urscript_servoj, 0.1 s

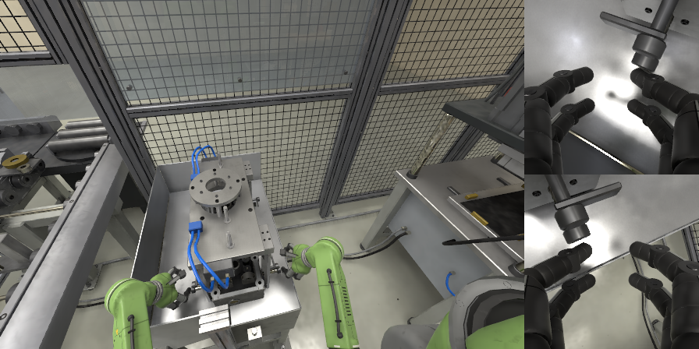R joints 10 -15 12 108 51 -103 40, 456 -182 17, 37 26 -89, 90 -33 28, 36, tips 18 -26 147, 18 26 146, -18 26 146, -18 -26 146. L joints 15 -20 16 108 50 -102 39, 442 212 18, 39 -22 -89, -88 -39 -29, 35, tips 18 26 147, 18 -26 146, -18 -26 146, -18 26 147. Torso joints 602. Base. Head -11 42. Camera 113 -15 799, 73 -14 -67, -18 -98 0
servoj([0.1739, -0.2675, 0.2110, 1.8835, 0.8831, -1.7908, 0.7040]) # right
rq_move(183) # right
set_thumb([0.018, -0.026, 0.147]) # right
set_index([0.018, 0.026, 0.146]) # right
set_middle([-0.018, 0.026, 0.146]) # right
set_ring([-0.018, -0.026, 0.146]) # right
servoj([0.2619, -0.3470, 0.2841, 1.8803, 0.8790, -1.7823, 0.6782]) # left
rq_move(183) # left
set_thumb([0.018, 0.026, 0.147]) # left
set_index([0.018, -0.026, 0.146]) # left
set_middle([-0.018, -0.026, 0.146]) # left
set_ring([-0.018, 0.026, 0.147]) # left
set_torso([0.602])
set_base([0.000, 0.000, 0.0000])
set_head([-0.1846, 0.7345])

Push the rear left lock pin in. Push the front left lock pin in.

servoj([0.1692, -0.2644, 0.2057, 1.8675, 0.9317, -1.7853, 0.7096]) # right
rq_move(182) # right
servoj([0.2588, -0.3415, 0.2794, 1.8632, 0.9372, -1.7919, 0.6933]) # left
set_index([0.018, -0.026, 0.147]) # left
set_base([0.000, 0.000, -0.0002])
set_head([-0.1861, 0.7350])
